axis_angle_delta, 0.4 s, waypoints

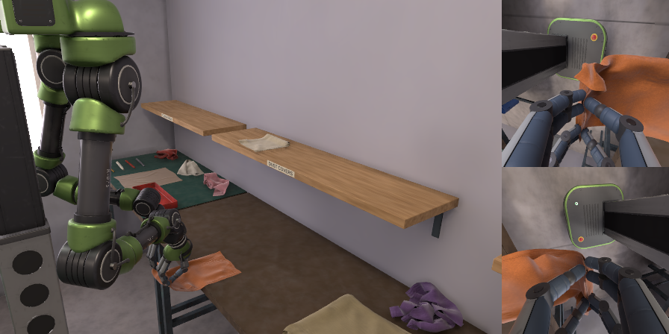R 256 -37 842, -24 18 -95, -97 0 25, 0, tips 0 -8 144, 12 8 145, -12 8 145. L 258 42 843, -25 -18 -95, 97 0 -25, 0, tips 0 7 144, 12 -7 146, -12 -8 146. Base. Camera -126 -1083 1607, 52 79 -33, 83 -55 0

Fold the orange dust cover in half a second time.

right position: -0.4 0.0 -0.4; rotation: -0.07 1.00 0.01 0.6; gripper: 0.0; thumb: 0.0 1.0 -0.5; index: 0.0 -0.8 -0.3; middle: 0.0 -0.8 -0.3
left position: -0.3 0.1 -0.4; rotation: 0.22 0.97 0.14 0.4; thumb: 0.0 -1.2 -0.6; index: 0.0 0.8 -0.3; middle: 0.0 1.0 -0.4
base: 0.0 0.0 0.0
